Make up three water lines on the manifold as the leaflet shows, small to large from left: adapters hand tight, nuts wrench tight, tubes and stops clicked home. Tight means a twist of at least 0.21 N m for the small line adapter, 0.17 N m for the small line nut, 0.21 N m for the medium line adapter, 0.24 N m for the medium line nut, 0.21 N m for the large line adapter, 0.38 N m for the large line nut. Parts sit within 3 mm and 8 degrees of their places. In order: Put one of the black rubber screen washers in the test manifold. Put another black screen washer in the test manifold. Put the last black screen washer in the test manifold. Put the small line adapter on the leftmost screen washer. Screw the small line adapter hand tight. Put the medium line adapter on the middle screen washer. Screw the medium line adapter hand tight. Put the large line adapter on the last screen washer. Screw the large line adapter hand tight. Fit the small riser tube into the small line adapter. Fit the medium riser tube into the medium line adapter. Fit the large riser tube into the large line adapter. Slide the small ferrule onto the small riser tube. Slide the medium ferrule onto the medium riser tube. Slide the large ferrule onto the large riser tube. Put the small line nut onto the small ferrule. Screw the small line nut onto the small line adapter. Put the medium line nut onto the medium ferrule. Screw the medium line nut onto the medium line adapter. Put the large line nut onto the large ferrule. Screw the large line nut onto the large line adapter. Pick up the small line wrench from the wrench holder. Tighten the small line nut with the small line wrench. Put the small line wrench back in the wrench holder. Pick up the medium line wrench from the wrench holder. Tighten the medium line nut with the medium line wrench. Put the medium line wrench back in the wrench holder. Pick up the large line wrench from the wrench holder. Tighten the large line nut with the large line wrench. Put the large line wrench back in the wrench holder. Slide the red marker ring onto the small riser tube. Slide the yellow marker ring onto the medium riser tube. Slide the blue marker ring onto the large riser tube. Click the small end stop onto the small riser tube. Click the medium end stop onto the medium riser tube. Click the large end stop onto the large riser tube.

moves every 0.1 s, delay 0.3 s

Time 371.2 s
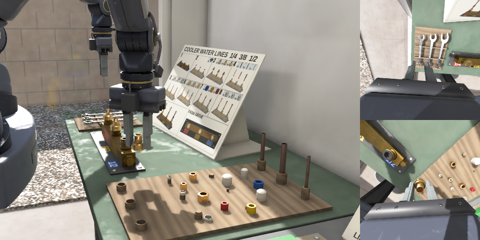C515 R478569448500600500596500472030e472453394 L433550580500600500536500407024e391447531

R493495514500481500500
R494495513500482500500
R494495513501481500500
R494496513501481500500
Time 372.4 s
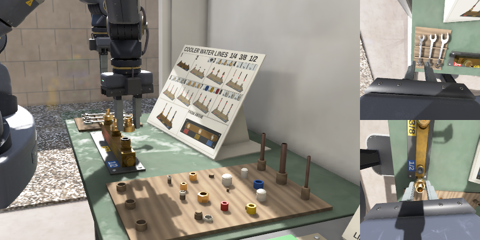C515 R470564465500600499585500553030e475458403 L433550580500600500536500407024e391447530

R497497506500491500500
hold
hold
hold
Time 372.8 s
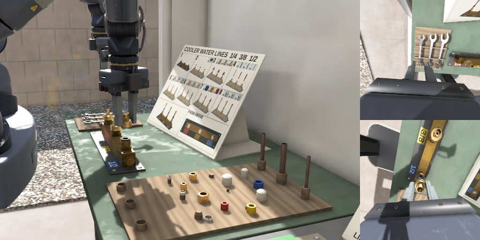C515 R468562471500600500569500572030e477461406 L433550580500600500536500407024e391447530

hold
R499501498500496500500
R499503498500492500500
R499506499500487500500
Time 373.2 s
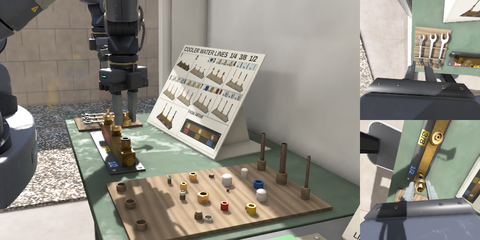C515 R468562471500600500567500574030e477461406 L433550580500600500536500407024e391447530

R499507499500484500500
R499508499500483500500
R499508499500482500500
R499508499500483500500
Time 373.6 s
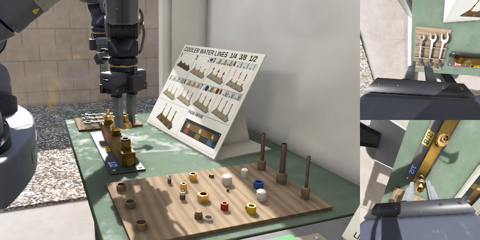C515 R468564471500600500556500583030e478463406 L433550580500600500536500407024e391447530

R500507499501485500500
R500506499501489500500
R499506499500494500500
R499505499
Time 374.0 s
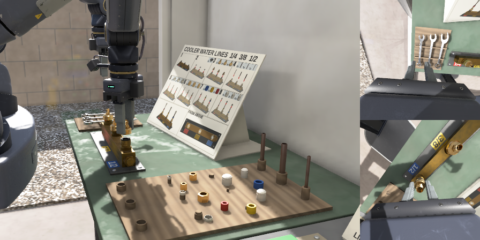C515 R468568471500600500533500594030e480466407 L433550580500600500536500407024e391447530

R500505499
R500504499
R499504499500503500500
R499502499500522500500
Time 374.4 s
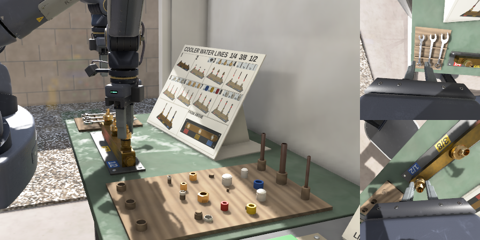C515 R468571471500600500526500597030e482468408 L433550580500600500536500407024e391447530

R499501498500543500500e493493505
R499501498500553500500
R499501498500555500500
R499501498500555500500
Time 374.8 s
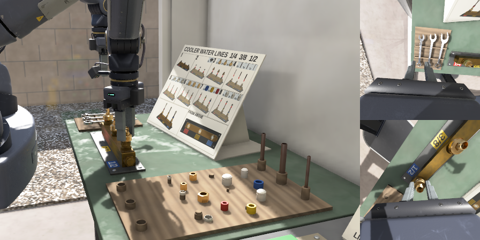C515 R468572471500600500546500589030e481468409 L433549580500600500536500407024e391447530

R499501498500555500500
R499501498500555500500e488490509
R499501498500555500500
R499501498500554500500
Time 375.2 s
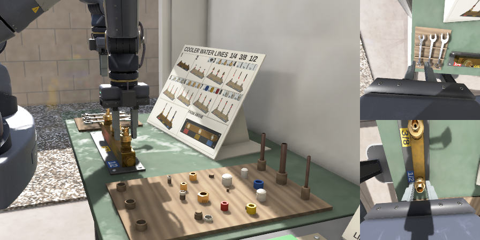C515 R468572471500600500596500528030e476463412 L433550580500600500536500407024e391447530

R499501498500554500500
R499501499500555500500
R499501499500555500500
R499501499500555500500e486493511
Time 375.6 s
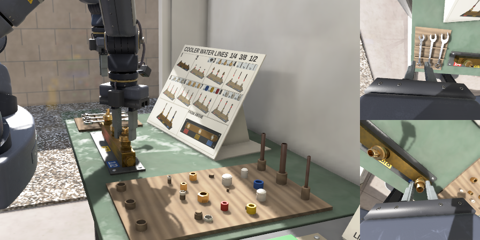C515 R467572471500600500587500450030e470458416 L433550580500600500536500407024e391447530

R499501498500555500500
R499501498500555500500
R499501498500555500500
R499501498500555500500
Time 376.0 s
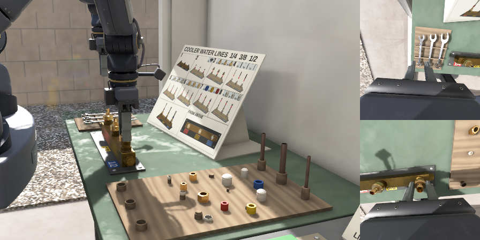C515 R467572471500600500524500403030e463454420 L433550580500600500536500407024e391447530

R499501498500555500500
R499501498500554500500
R500501498500555500500e484499512
R500501498500555500500
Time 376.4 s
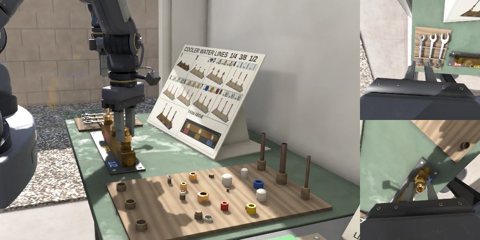C515 R467572472500600500446500416030e455451426 L433550580500600500536500407024e391447531

R500500498500552500500
R499500498500532500500
R499500498500512500500
hold
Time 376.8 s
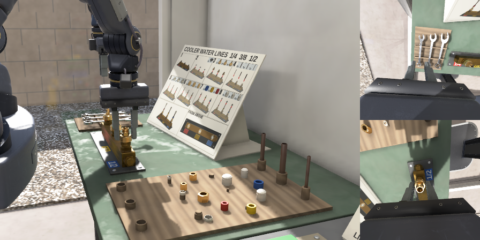C515 R467572472500600500402500480030e447450430 L432550580500600500536500407024e391447530

hold
R499500498500500500514
R499500498500500500507
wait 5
R500500499
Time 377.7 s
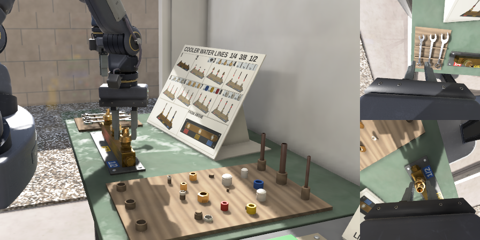C515 R467572472500600500400500499030e444449432 L433550580500600500536500407024e391447530

R500500499500488500500
R500499499500466500500
R500498499500450500500
R499498499500444500500
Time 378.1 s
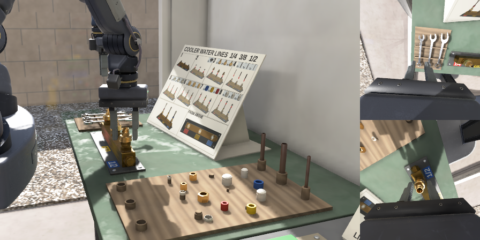C515 R467573471500600500400500499037e444450433 L433550580500600500536500407024e391447530

R499499499500443500500
R499499498500444500500e524505485
R500499498500445500500
R500500499500444500500
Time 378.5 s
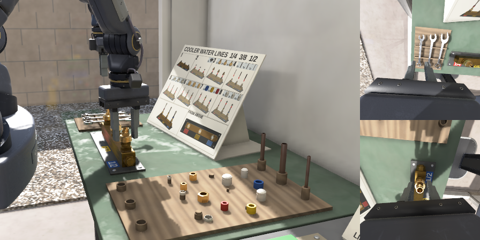C515 R467572471500600500420500440037e450450429 L433550580500600500536500407024e391447530

R499500499500445500500
R499499499500445501500
R500499499500444501500
R500500499500444500500
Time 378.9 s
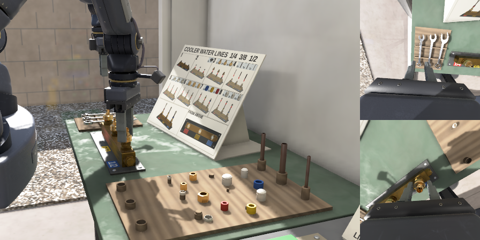C515 R467572471500600500492500400037e459452423 L433550580500600500536500407024e391447531

R499500499500444500500
R499500499500445500500
R499500499500445500500e518513489
R499499498500444500500
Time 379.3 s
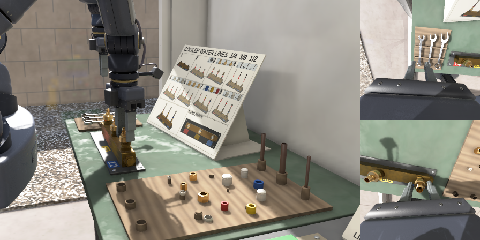C515 R468572471500600500568500427037e467456418 L433550580500600500536500407024e391447531

R500499499500444500500
R499500499500445500500
R499500499500445500500
R500499499500443500500
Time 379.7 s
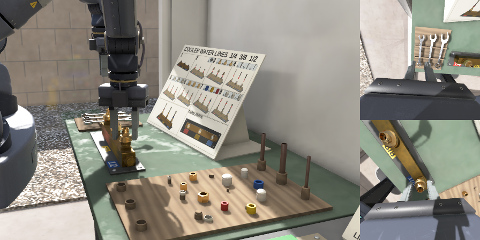C515 R467572471500600500600500501037e474461414 L433550580500600500536500407024e391447530

R500499499501444500500e514516491
R499500499501443500500
R499500498500444500500
R499500499500445500500
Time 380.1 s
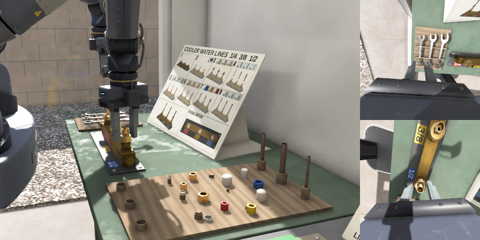C515 R467572471500600499567500574037e479466410 L433550580500600500536500407024e391447530

R500499499500445500500
R500499499500443500500e510516494
R499500499500457500500
R499500499500480500500
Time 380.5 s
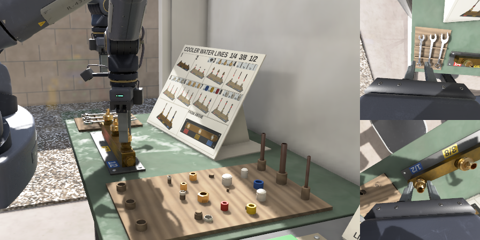C515 R467572471500600500491500600037e484472407 L433550580500600500536500407024e391447530

R499499499500494500500
hold
hold
hold
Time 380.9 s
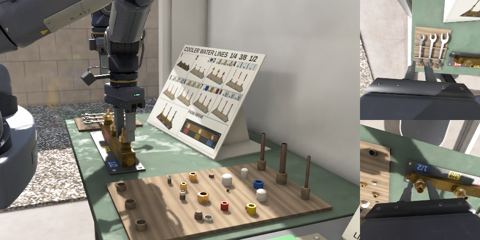C515 R467572471500600500436500576037e487476405 L433550580500600500536500407024e391447530

R500500499501501500463
hold
R499499499500500500500
R499499499
hold
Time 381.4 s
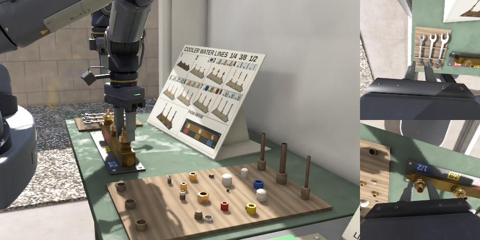C515 R467572471500600500435500576037e487476405 L433550580500600500536500407024e391447530

hold
R500500499500512500500
R500500499500534500500
R500500499500550499500
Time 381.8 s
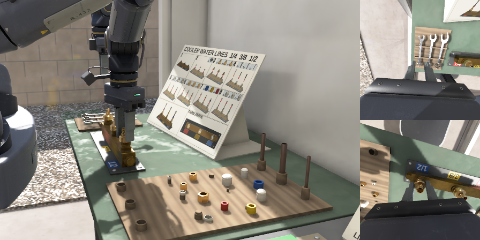C515 R467572471500600500435500576030e487476405 L433550580500600500536500407024e391447530

R500500499500557500500e492489506
R500500499500556500500
R500500498500556500500
R500500498500556500500
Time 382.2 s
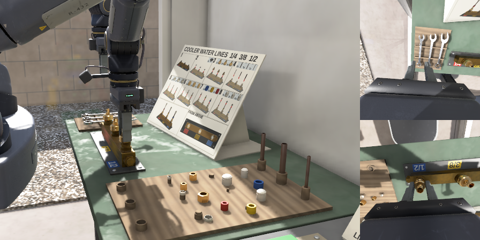C515 R467572471500600500473500596029e485473407 L432550580500600500536500407024e391447530

R500500498499556500500e490489508
R500500498499555500500
R500500498499555500500
R500500498499556500500
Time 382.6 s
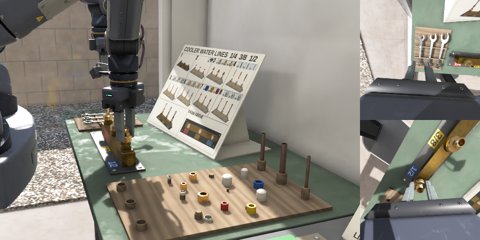C515 R467572471500600501554500584029e481467409 L433550580500600500536500407024e391447530

R499500498500557500500
R499500498500556500500e488491509
R499500498500555500500
R499500498500555500500
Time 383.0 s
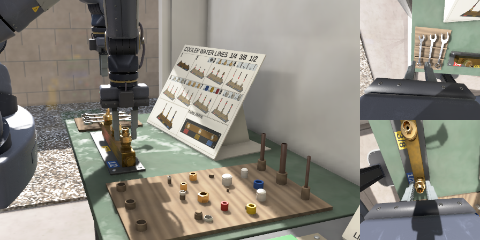C515 R467572472500600500599500517029e475462413 L433550580500600500536500407024e391447530

R499500498500556501500
R499500498500555501500
R499500498500557500500
R499500498500556500500
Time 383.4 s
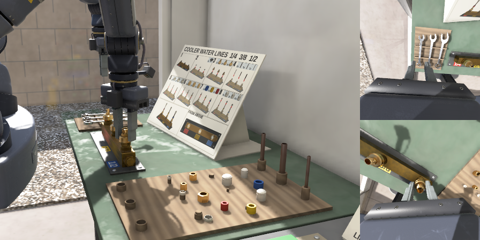C515 R468573472500600500579500438029e469457417 L433550580500600500536500407024e391447530

R499500498500556500500e484494511
R498500498500557500500
R498500498500557500500
R499500499500555500500
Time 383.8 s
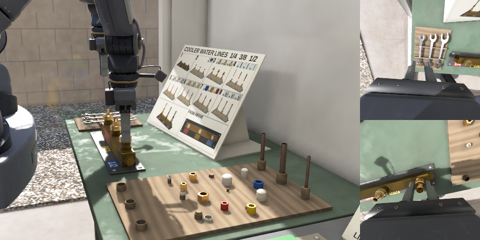C515 R468573471500600500509500400029e461453422 L433550580500600500536500407024e391447530

R499500499500556500500
R499500499500556500500
R499500499500557500500e483499513
R499500499500544500515
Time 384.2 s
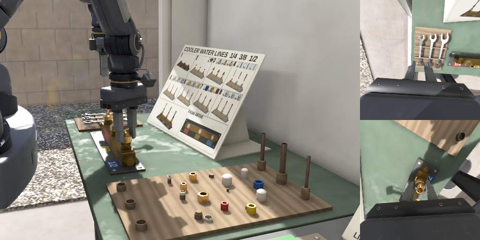C515 R468573471500600500431500427029e453451427 L433550580500600500536500407024e391447530

R499500499500520500508
hold
R499500499500500500500
hold
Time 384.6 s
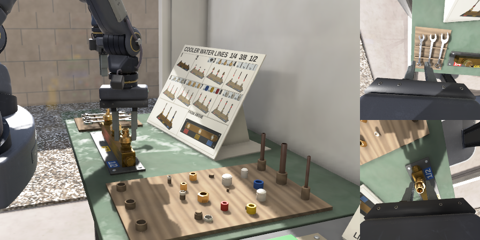C515 R468573471500600500400500496029e445450432 L433550580500600500536500407024e391447530

hold
R500499499500488500500
R500499499500466500500
R500499499500449500500
